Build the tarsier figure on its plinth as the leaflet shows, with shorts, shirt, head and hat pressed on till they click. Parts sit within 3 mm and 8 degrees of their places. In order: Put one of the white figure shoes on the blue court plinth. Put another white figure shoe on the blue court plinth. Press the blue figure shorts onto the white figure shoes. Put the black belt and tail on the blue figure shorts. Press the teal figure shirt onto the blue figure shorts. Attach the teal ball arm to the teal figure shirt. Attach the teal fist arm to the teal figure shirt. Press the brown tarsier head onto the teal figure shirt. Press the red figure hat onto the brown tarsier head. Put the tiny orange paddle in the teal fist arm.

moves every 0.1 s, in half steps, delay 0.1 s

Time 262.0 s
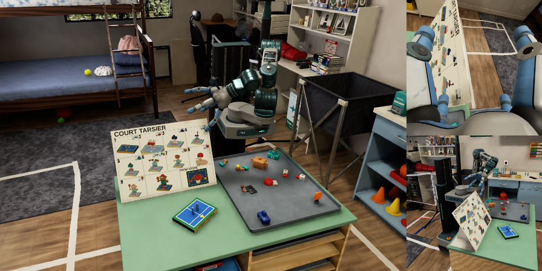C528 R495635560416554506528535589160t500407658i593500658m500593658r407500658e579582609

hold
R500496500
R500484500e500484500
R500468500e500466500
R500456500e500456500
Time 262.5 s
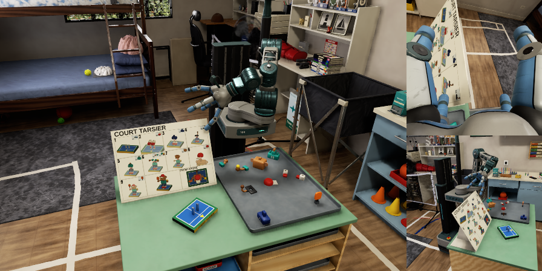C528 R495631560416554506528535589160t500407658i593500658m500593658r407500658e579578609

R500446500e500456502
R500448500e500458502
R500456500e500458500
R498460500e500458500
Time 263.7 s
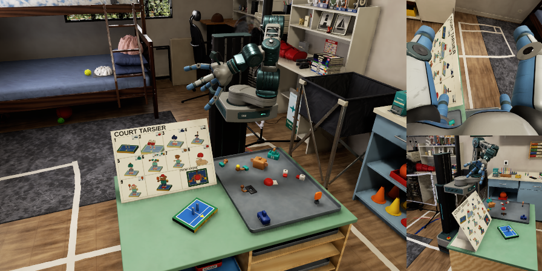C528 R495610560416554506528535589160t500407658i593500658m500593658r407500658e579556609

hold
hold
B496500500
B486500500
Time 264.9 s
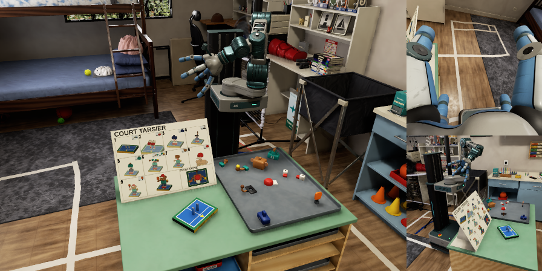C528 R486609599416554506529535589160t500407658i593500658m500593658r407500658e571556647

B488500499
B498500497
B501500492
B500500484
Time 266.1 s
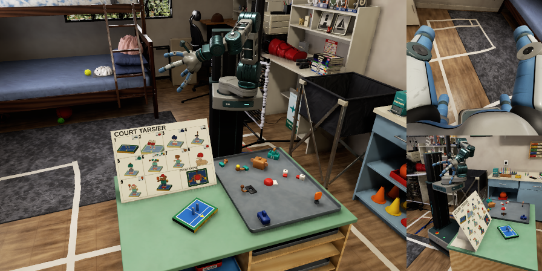C528 R460609620420554528551535578160t500407658i593500658m500593658r407500658e554556644

B500500433
B500500429
B500500426
B500500423
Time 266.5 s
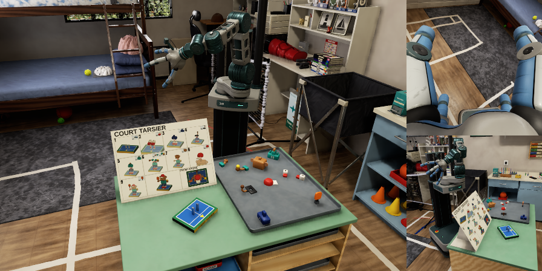C528 R443610640428554544567535566160t500407658i593500658m500593658r407500658e540556643

B500500420
B500500418
B500500418
B500500417
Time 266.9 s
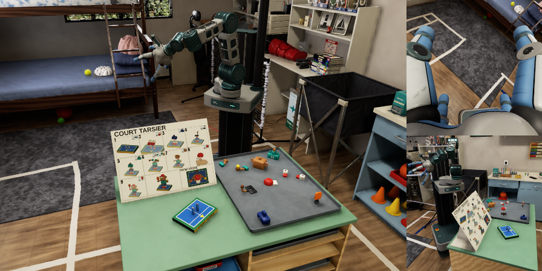C528 R429610666442554561581535547160t500407658i593500658m500593658r407500658e525556645

B500500417
B500500417
B500500418
B500500420
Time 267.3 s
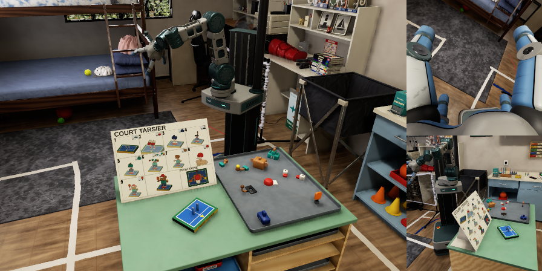C528 R422610696459554574590535525160t500407658i593500658m500593658r407500658e509556651

B500500423
B500500425
B500500428
B500500433
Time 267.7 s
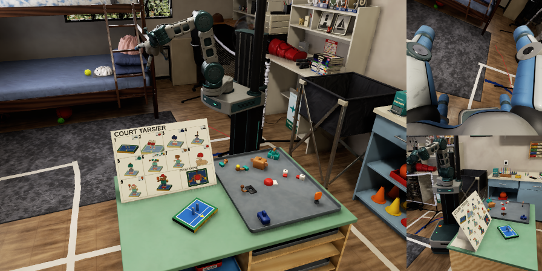C528 R423610723477554581594535503160t500407658i593500658m500593658r407500658e497556660

B500500437
B500500442
B500500447
B500500453
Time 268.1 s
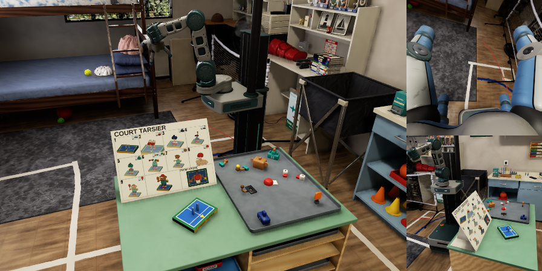C528 R428610745492554584593535486160t500407658i593500658m500593658r407500658e490556669

R500500498 B500500458
B500500464
B500500471
B500500477
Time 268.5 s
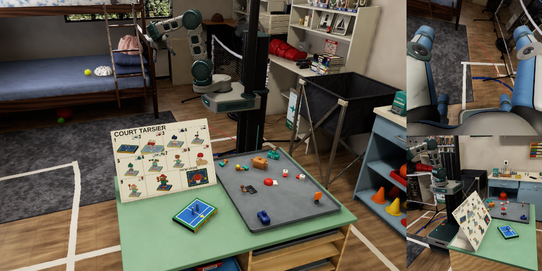C528 R433610757502554584591535476160t500407658i593500658m500593658r407500658e485556675

B500500484
R500500498 B500500491
hold
B501500504
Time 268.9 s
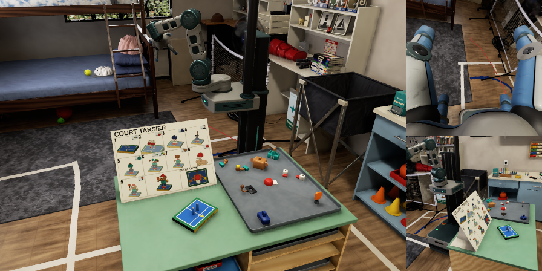C528 R434610761504554584590535473160t500407658i593500658m500593658r407500658e484556677

B503500511
B506500518
B508500525
R498500498 B510501531
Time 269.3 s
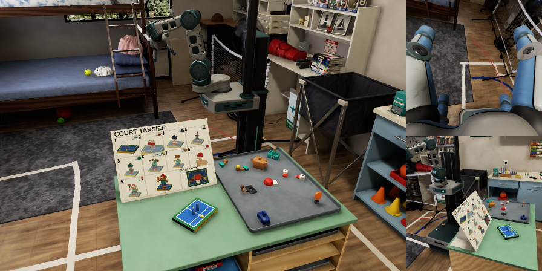C528 R429610755500554584591535477160t500407658i593500658m500593658r407500658e484556674

B512501536
B514501540
B515501546
B517501552
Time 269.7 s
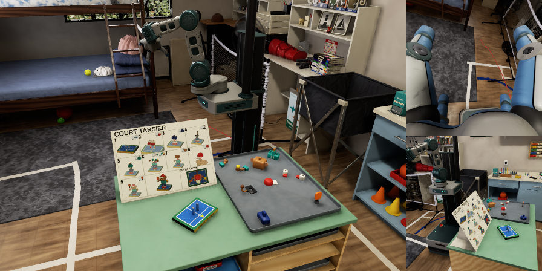C528 R418610739490554584593535489160t500407658i593500658m500593658r407500658e483556665

B519501556
B521501560
B522502565
B523502569
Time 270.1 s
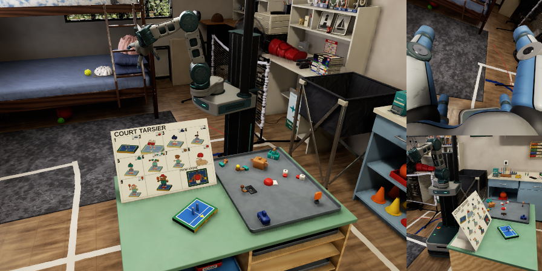C528 R406610712474554580593535507160t500407658i593500658m500593658r407500658e483556652

B524502571
R500500498 B525502573
B526502576
B527502579
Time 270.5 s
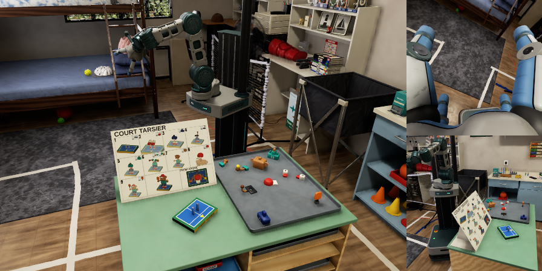C528 R398610677456554572589535528160t500407658i593500658m500593658r407500658e487556636

B528502581
B528502582
B528502582
B528503582
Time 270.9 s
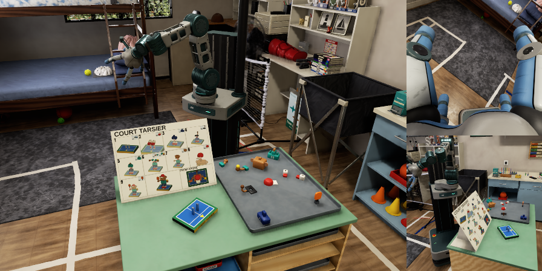C528 R399610637440554559579535550160t500407658i593500658m500593658r407500658e495556620

B527503582
B527503580
B527503577
B526502576
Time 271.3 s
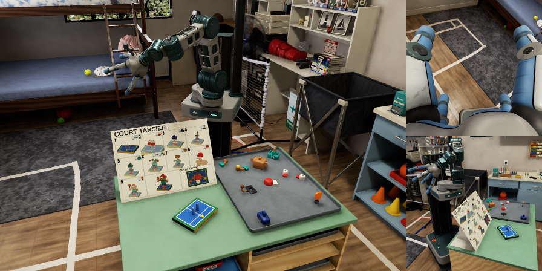C528 R410610599427554542564535568160t500407658i593500658m500593658r407500658e507556607

B525502573
B524502572
B523502570
B522502565
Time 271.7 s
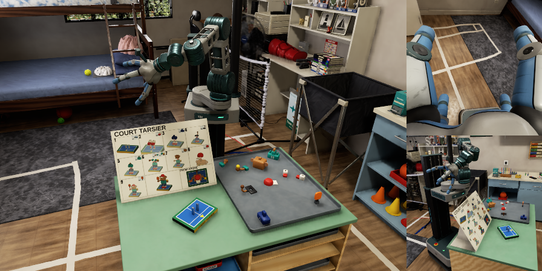C528 R427610569419554524547535581160t500407658i593500658m500593658r407500658e520556598

B521502561
B519502556
B517502551
R498500502 B515502546
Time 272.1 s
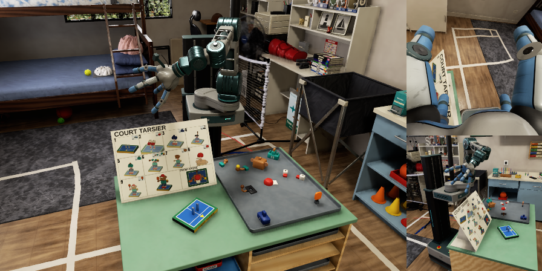C528 R445610548416554509532535588160t500407658i593500658m500593658r407500658e531556593

B514502541
B512502536
B510502530
B507501524
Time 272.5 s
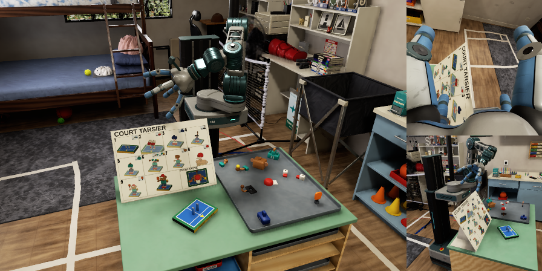C528 R458610536416554500522535591160t500407658i593500658m500593658r407500658e539556591

R498498500 B505501518
B504501513
R498500500
hold
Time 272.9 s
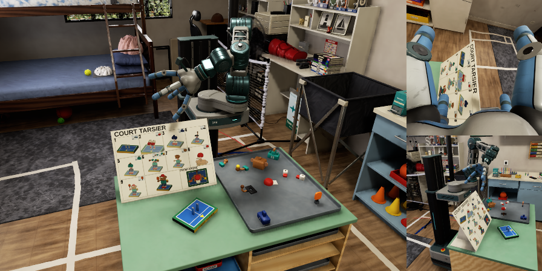C528 R463610533416554497518535592160t500407658i593500658m500593658r407500658e541556591

hold
hold
hold
Ri501500499r499500499 B500500500
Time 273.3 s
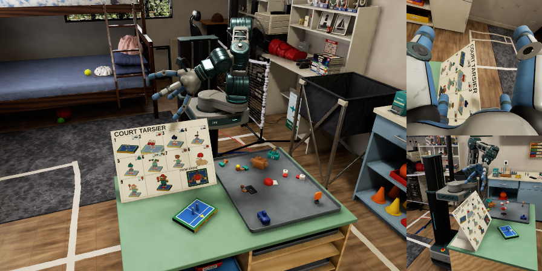C528 R462610533416554497519535592160t500407658i593500658m500593658r407500658e541556591

Ri508500496r492500496
Ri518500491r482500491
Ri526500484r474500484
Ri520500487r480500487
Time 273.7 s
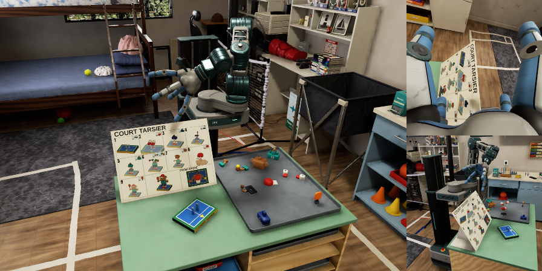C528 R462610533416554497519535592160t500407658i609500650m500593658r391500650e541556591

Ri514500490r486500490
Ri508500493r492500493
hold
hold
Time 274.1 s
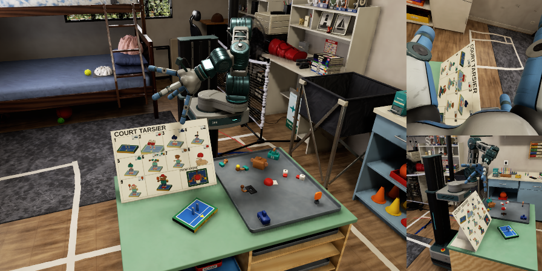C528 R462610533416554497519535592160t500407658i623500639m500593658r377500639e541556591

R516496500500494484500t500509500m500491500
R534492500502486468500t500512500m500488500
R546496500507476457500t500511500m500489500
R554506497512468452500t500511499m500490499
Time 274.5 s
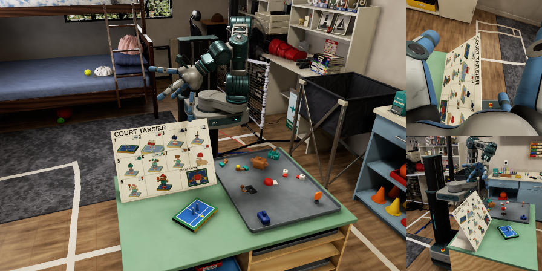C528 R469609533428569490516530594146t500418658i624500638m500583658r376500638e541555598

R558514499514460454500t500511500m500489500
R560516499513456458500t500511500m500489500
R563520500511452460500t500512500m500489500
R563524500510448465500t500511500m500489500
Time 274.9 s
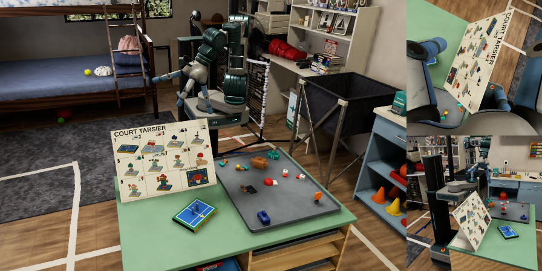C528 R483613532458588480493518598120t500432658i624500638m500571658r376500638e541555607

R564524500506444469500t500511500m500489500
R569526501505442473500t500512500m500489500
R573530503503440477500t500512500m500489500
R575532503500438484500t500512500m500488500
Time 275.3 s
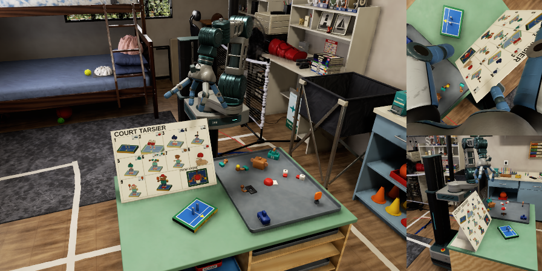C528 R498619532485595472456519588092t500446658i624500638m500558658r376500638e543557613

R579536502499436490500t500512500m500488500
R581538504500434496500t500512500m500488500
R581538504500434504500t500511500m500487500
R583540506499434508500t500506500m500488500
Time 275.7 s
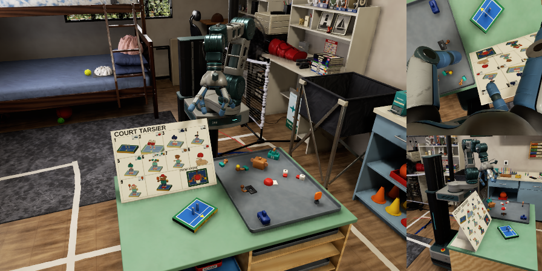C528 R515627533500595470420519558064t500461658i624500638m500544658r376500638e546559617

R584540508497434510500t500503500m500494500
R584542510497434510500t500503499m500496499
R582542510498434512500t500501500
R582542512496436513500m500498500
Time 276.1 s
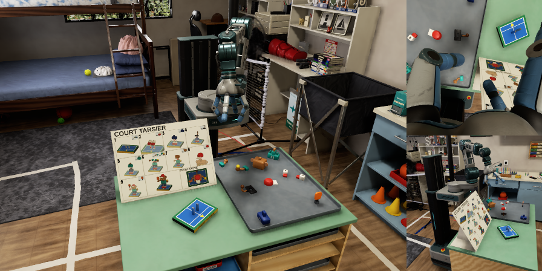C528 R533636534507595470401511512052t500465657i624500638m500537657r376500638e544559622

R582542514495436511500m500499500e499492508
R581544516495436511500e512486499
R581546518495436511500e517484494
R581546518493434511500e517486490
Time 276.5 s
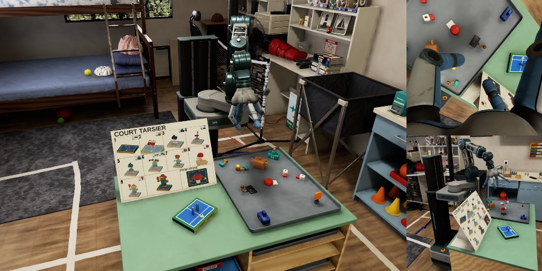C528 R551646538513595472407502464052t500464658i624500638m500536657r376500638e545557623

R581548520493434509500e516488484
R581550520491436507500e518490480
R583552522491436507500e521494475
R584556524489436509500e525498471
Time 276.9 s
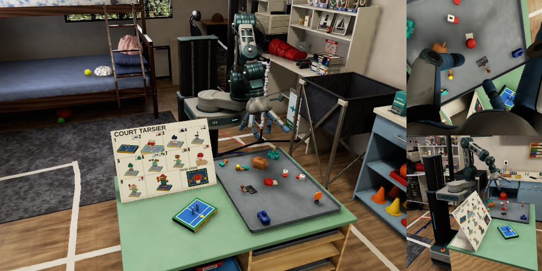C528 R569657542520595474435493424052t500464658i624500638m500536657r376500638e549555618

R584560526489438509500e528506468
R582564524489442507500e532512466
R576568525489452507500e533516460
R565570522491462507500e535518455
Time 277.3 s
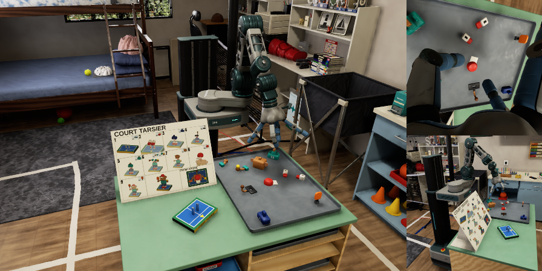C528 R587671547524594476473483405052t500464658i624500638m500536657r376500638e556557609

R544562513494478503500
R525548509496492500500
R510524503
R502508500
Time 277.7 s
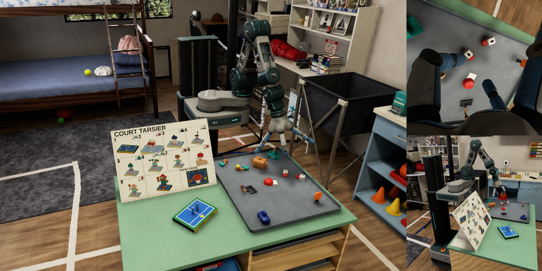C528 R593681549524594476483480404052t500464658i624500638m500536657r376500638e561560602

hold
hold
R503516494509500507500
R508536487516500514500
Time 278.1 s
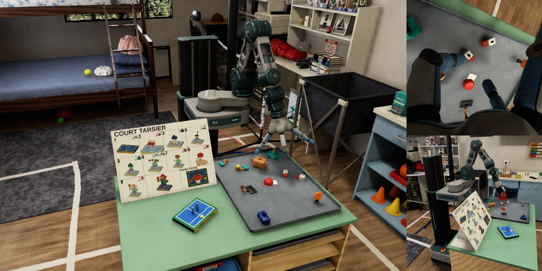C528 R594682549522595478484481403052t500464658i624500638m500536657r376500638e562561600

R512550480521502520500
R512554480521502522500
R509556479521502524500
R510558481519502522500
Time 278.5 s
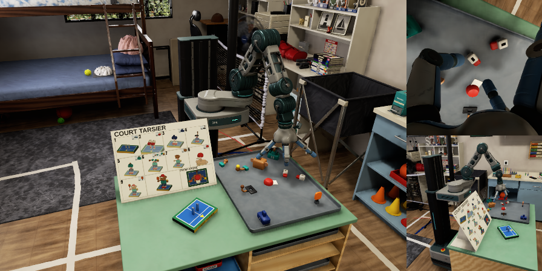C528 R596694545507600493484495401052t500464658i624500638m500536657r376500638e571570586

R506554487514502514500
R503548494
R500538498502500502500
R500528500500500500500
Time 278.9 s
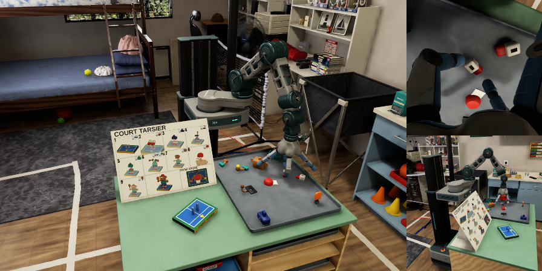C528 R596705544500600501484500401052t500464658i624500638m500536657r376500638e577579578

R500514500
hold
hold
R500500500
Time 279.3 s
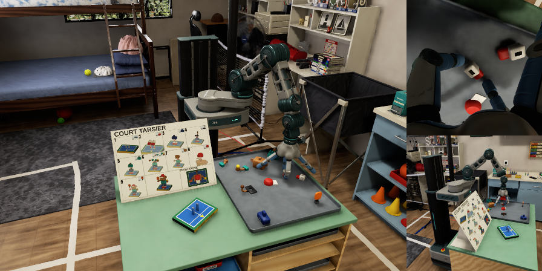C528 R596706544500600500484500401052t500464658i624500638m500536657r376500638e577580577

Rt500506500m500495500
R500504500
R500506498t500506500m500495500
R500506498t500506500m500495500
Rt500506500m500495500
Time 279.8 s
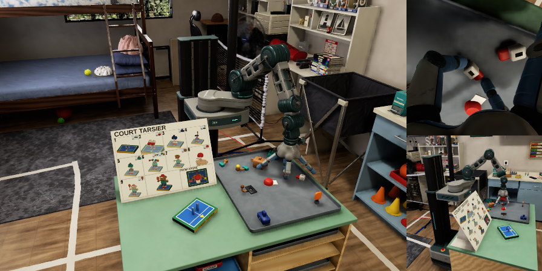C528 R596707543500600500484500401040t500472658i624500638m500530657r376500638e577581576

Rt500506500m500495500
R500500500t500501499m500498499
Rt500504498i499500501m500493497r501500501
R500496500t500508496i495500504m500487494r505500504
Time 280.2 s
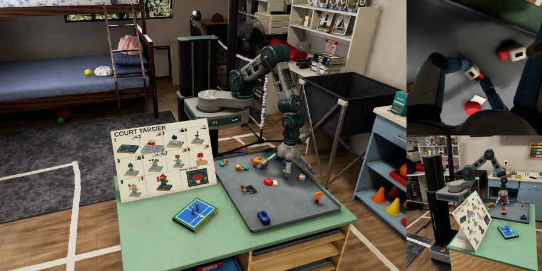C528 R596707543500600500484500401035t500474658i624500638m500528658r376500638e577581576

R498478500t500510495i493500506m500484493r507500506
R494458497498500498500i493500506r507500506
R469448480489494491500i493500505r507500505
R445450465482488486500t500509497i493500505r507500505
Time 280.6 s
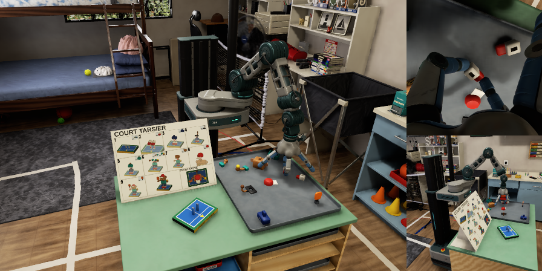C528 R594700542503600496485497401033t500476656i616500645m500528657r384500645e573575579

R426460455478482485500i493500505r507500505
R421470449474476489500i493500505r507500505e436470504
R417476446475474493500i493500505r507500505e437480498
R412480444476474499500i493500504r507500504e442488489
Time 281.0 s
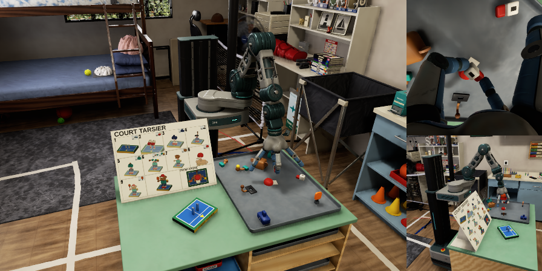C528 R578693531513597480501480402033t500476657i608500651m500528657r392500651e559568580

R408484439478472505500
R408486439481470510500
R408488439486470514500i496500502r504500502
R410490439488472516500
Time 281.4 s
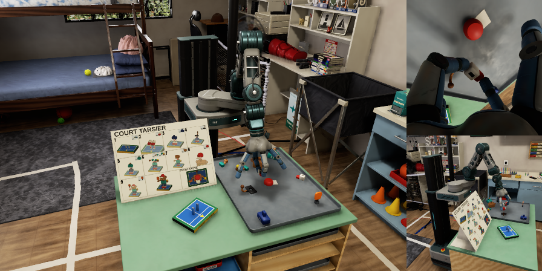C528 R558689518513594470523467408033t500476657i603500653m500528657r397500653e547567575

R409492437490472517500i496500502r504500502
R409494437492470519500
R408494439494470519500
R408496439494472519500i497500501r502500501
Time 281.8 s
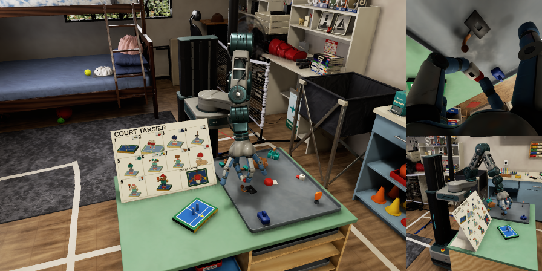C528 R538688504508594467547467418033t500476657i599500655m500528657r401500655e538568568

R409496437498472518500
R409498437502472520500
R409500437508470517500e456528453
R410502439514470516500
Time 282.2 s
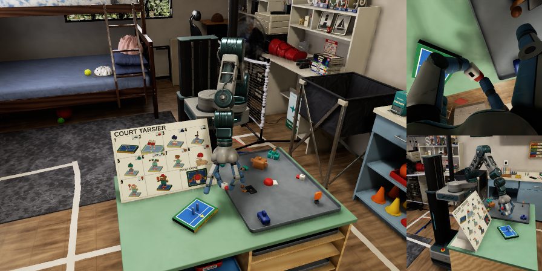C528 R518688491502595470568476431033t500476657i597500656m500528657r402500656e528572558

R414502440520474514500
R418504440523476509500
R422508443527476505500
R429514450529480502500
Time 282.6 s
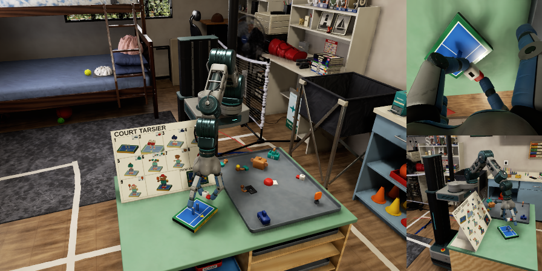C528 R500689479500599487582493443033t500476657i597500656m500527657r402500656e516582544

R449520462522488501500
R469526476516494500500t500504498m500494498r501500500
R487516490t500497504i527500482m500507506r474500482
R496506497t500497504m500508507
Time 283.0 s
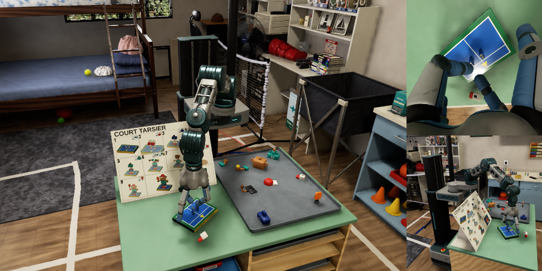C528 R492693474500600501585500448010t500485654i601500654m500514652r398500654e509593534

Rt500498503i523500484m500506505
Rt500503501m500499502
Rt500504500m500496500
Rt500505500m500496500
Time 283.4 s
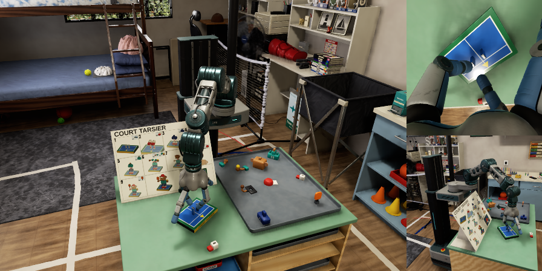C528 R492693474500600500585500447015t500484657i624500638m500518657r377500638e509593534

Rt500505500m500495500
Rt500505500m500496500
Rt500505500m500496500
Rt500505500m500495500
